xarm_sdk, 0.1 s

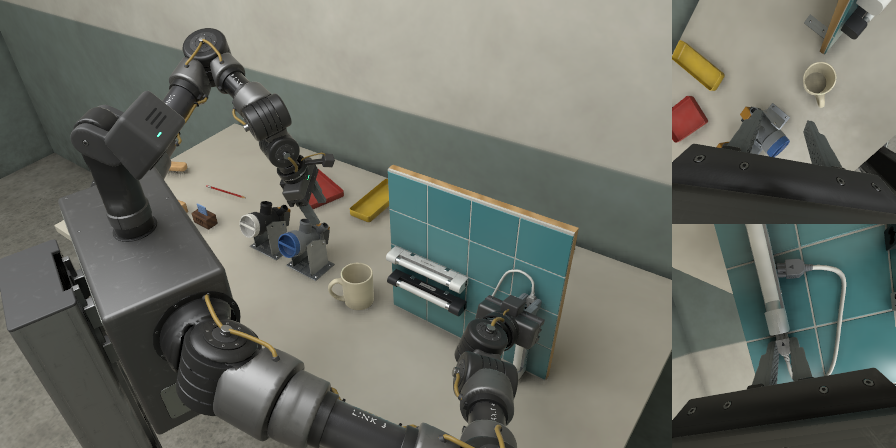R 671 -262 224, 90 32 -29, -33 94 1, 17. L 471 233 253, 33 -2 -94, -68 -70 -22, 59. Base. Camera -7 -815 1081, 35 71 -61, 86 -51 -9
right.set_servo_cartesian([670.8, -262.1, 223.7, 178.9, 73.4, -161.5])
right.set_gripper_position(131)
left.set_servo_cartesian([471.0, 232.8, 253.4, -166.8, -14.2, -47.3])
left.set_gripper_position(453)
base.move(0.0, 0.0, 0.0)

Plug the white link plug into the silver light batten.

right.set_servo_cartesian([672.3, -261.6, 212.7, 179.0, 72.7, -161.4])
right.set_gripper_position(0)
left.set_servo_cartesian([472.7, 232.7, 252.5, -166.9, -14.1, -47.3])
